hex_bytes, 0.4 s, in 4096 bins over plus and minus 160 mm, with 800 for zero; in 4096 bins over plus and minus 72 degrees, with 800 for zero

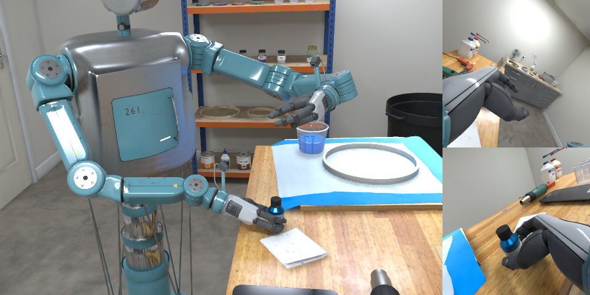R 118 630 1072, 83 44 35, 39 0 -92, 51, tips 15 14 125, 21 79 125, 4 80 125. L 116 336 1010, -96 26 -13, -13 0 99, 28, tips 15 -18 124, 15 -77 125, 6 -44 74. Camera 660, -1 37 93, 100 4 0

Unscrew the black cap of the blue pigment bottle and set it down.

7FC7FF7F980080080098F80283D8007FF7AA8018017A9801800800800800800800B34800800800800800800800800800
